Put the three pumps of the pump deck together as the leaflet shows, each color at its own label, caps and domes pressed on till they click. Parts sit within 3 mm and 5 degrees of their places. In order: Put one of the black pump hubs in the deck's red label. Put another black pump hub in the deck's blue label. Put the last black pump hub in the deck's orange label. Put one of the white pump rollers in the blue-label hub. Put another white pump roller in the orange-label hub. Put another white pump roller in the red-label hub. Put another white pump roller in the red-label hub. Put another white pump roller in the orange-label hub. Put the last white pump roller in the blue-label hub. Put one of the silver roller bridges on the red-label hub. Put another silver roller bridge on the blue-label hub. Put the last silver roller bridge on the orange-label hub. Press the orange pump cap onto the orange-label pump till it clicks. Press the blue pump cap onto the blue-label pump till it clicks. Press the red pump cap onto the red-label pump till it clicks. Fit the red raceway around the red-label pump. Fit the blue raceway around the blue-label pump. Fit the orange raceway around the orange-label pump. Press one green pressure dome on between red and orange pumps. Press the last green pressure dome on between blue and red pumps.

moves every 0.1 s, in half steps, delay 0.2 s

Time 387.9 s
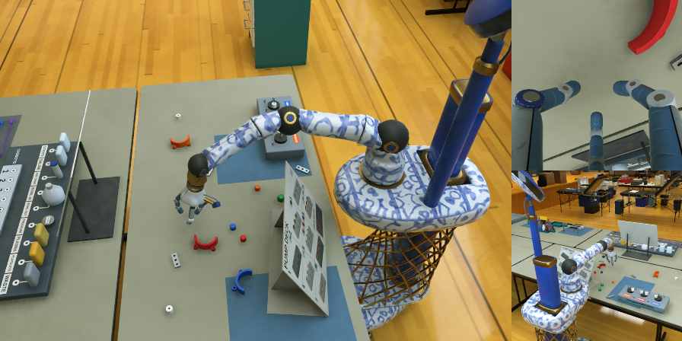C546 R433823509476597497422479441049t500468647i528516647m472516647e522742541

hold
hold
B500502500
B502509500
B504518500
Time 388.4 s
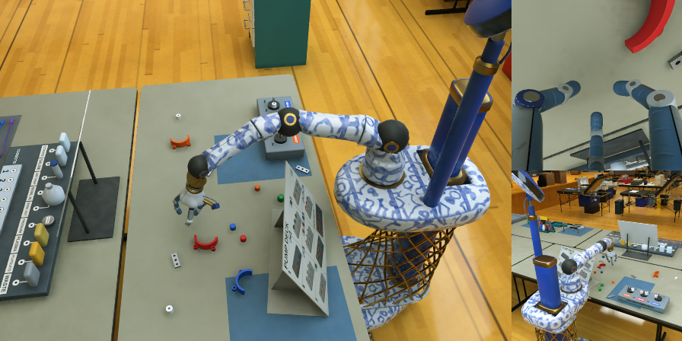C546 R433823509474597497423478441049t500468647i528516647m472516647e522741541

R499500497 B506528500
B507537500
B509545500
B511551501
B512556501
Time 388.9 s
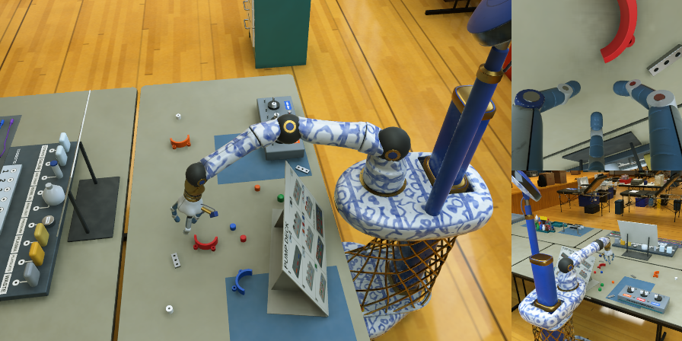C546 R432823495474597497423478441049t500468647i528516647m472516647e520741525

B512561500
B513563500
B513564501
B513564501
B512560501
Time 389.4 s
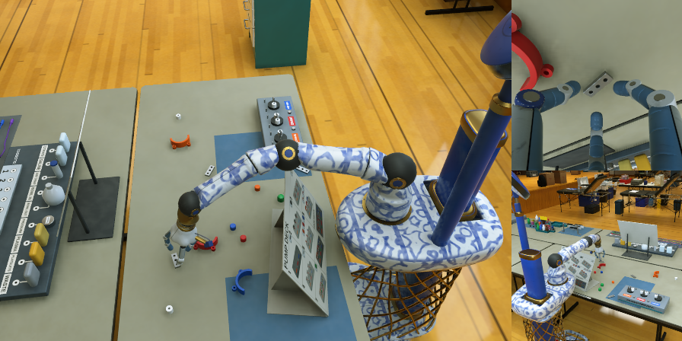C546 R429823467474597497423478441049t500468647i528516647m472516647e518741500

B511556500
B510551500
B509545500
B508536501
B506527500
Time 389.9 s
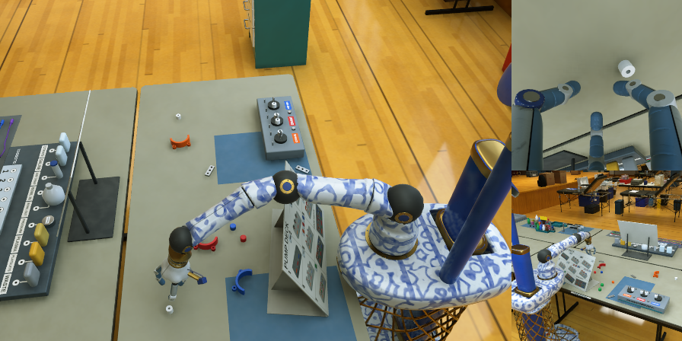C546 R427823435474597497423478440049t500468647i528516647m472516647e515741468

B503516500
B501507500
hold
hold
R506478502
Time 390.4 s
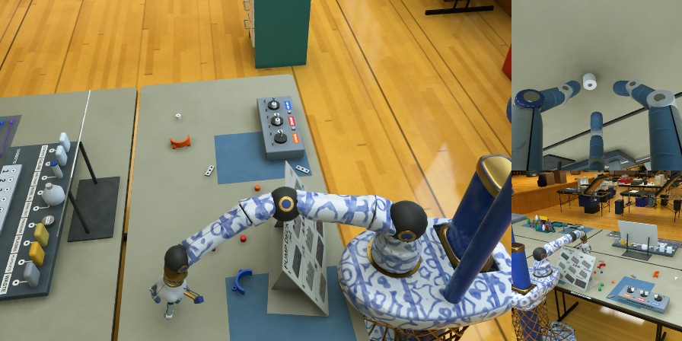C546 R426823423474597497423478440049t500468647i528516647m472516647e514741455

R513450502499500497500
R524418504501500496500
R532398502500500493500
R544386505501500491500
R555382507500498488500
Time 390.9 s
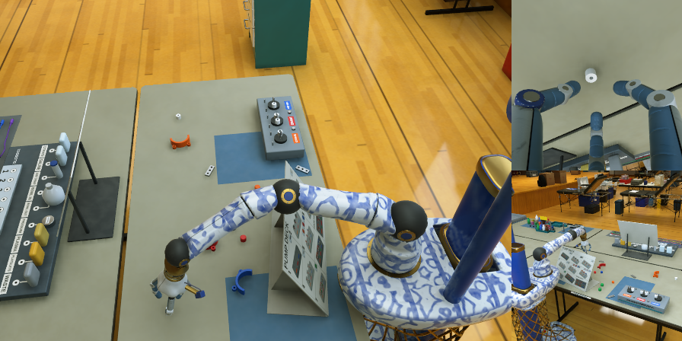C546 R429811423476597497422479440049t500468647i528516647m472516647e517730460

R564388508500498488500e533432534
R573392509502500487500e537434534
R581396512502500487500
R586402511502500487500
R591408511502500487500
